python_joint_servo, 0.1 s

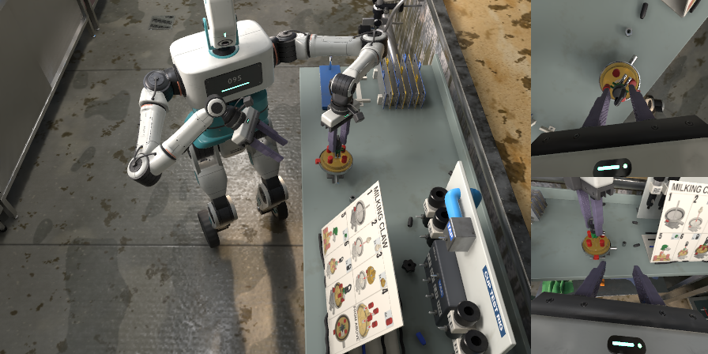R joints 72 29 -58 133 -120 80 40, 408 48 196, 45 62 -64, 81 -59 0, 60. L joints 104 54 -88 107 -78 100 71, 430 249 147, 1 0 -100, 27 -96 0, 41. Torso joints 333. Base. Camera 1321 -347 1327, -58 21 -79, 40 91 -5
right.servo_j([1.260, 0.510, -1.006, 2.315, -2.091, 1.392, 0.705])
right.gripper.move(0.060)
left.servo_j([1.817, 0.936, -1.529, 1.875, -1.365, 1.751, 1.236])
left.gripper.move(0.041)
torso.move(0.333)
base.move(0.000, 0.000, 0.000)

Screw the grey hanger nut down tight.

left.servo_j([1.817, 0.934, -1.530, 1.874, -1.365, 1.751, 1.244])
left.gripper.move(0.019)
